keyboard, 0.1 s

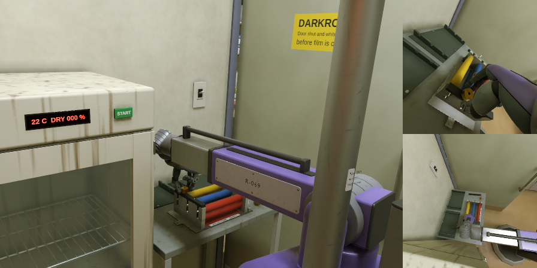R -36 538 1192, 1 100 -1, 78 0 62, 31, tips 14 23 122, 23 69 123, 6 69 123, -8 29 65, -17 31 56. Base. Camera 652, 1 26 96, 100 -5 0

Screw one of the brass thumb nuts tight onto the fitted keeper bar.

> q11 index 0 1 0 ring 0 1 3 little -1 0 2
